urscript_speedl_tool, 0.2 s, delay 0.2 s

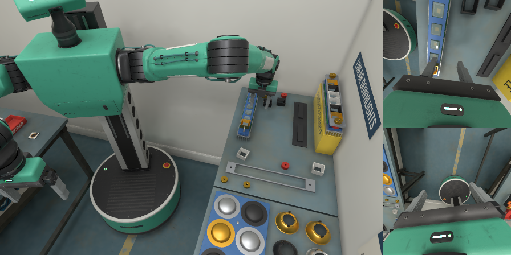R -400 518 291, 0 100 0, -100 0 -3, 110. L 256 724 818, 0 100 -1, 95 0 -30, 53. Base. Camera 1633, -4 72 69, 100 6 0

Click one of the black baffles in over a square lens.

speedl(in_tool([0.000, 0.002, 0.000, 0.00, 0.00, 0.00]), a=5) # right
rq_move(0) # right
speedl(in_tool([0.191, 0.124, 0.001, -0.01, 0.01, -0.05]), a=5) # left
rq_move(132) # left
set_base([0.000, 0.000, 0.00])
